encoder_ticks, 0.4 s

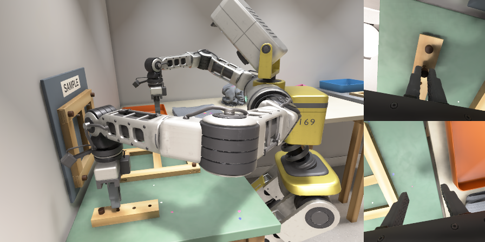R joints 117 26 -108 84 -65 88 -147, 485 -115 131, 0 0 -100, 35 -94 0, 60. L joints 115 68 -115 96 99 -88 46, 439 387 54, 0 0 -100, 36 -93 0, 13. Torso joints 268. Base. Camera 166 802 408, 21 -92 -32, -98 -21 -5
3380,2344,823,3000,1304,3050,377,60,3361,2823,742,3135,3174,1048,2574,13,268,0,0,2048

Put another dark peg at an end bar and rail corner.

3380,2344,823,3000,1304,3049,376,60,3368,2787,764,3125,3193,1024,2599,0,268,0,0,2048
